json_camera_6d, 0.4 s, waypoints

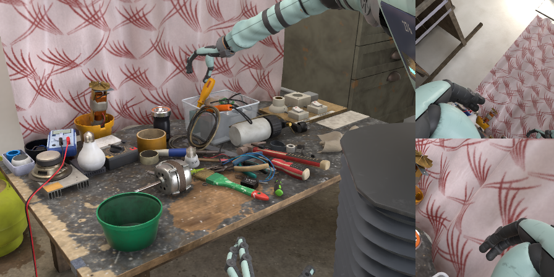R -32 -197 1367, -32 82 47, -78 -51 37, 49, tips 12 8 104, 17 70 105, 3 70 105. L 90 163 603, 27 -49 83, 94 33 -10, 81, tips 13 10 103, 18 -89 104, 3 -89 105. Camera 550, 0 -92 -39
{"right": {"position": [-0.032, -0.197, 1.367], "rotation": [-0.543, 0.243, -0.803, -0.775, -0.512, 0.369], "gripper": 0.049, "thumb": [0.012, 0.008, 0.104], "index": [0.017, 0.070, 0.105], "middle": [0.003, 0.070, 0.105]}, "left": {"position": [0.090, 0.163, 0.603], "rotation": [0.228, -0.805, -0.547, 0.937, 0.335, -0.102], "gripper": 0.081, "thumb": [0.013, 0.010, 0.103], "index": [0.018, -0.089, 0.104], "middle": [0.003, -0.089, 0.105]}}

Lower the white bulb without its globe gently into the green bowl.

{"right": {"position": [-0.017, -0.158, 1.276], "rotation": [-0.725, -0.176, -0.666, -0.473, -0.575, 0.667], "gripper": 0.049, "thumb": [0.012, 0.008, 0.104], "index": [0.017, 0.070, 0.105], "middle": [0.003, 0.070, 0.105]}, "left": {"position": [0.090, 0.163, 0.603], "rotation": [0.227, -0.805, -0.548, 0.937, 0.334, -0.103], "gripper": 0.081, "thumb": [0.013, 0.010, 0.103], "index": [0.018, -0.089, 0.104], "middle": [0.003, -0.089, 0.105]}}
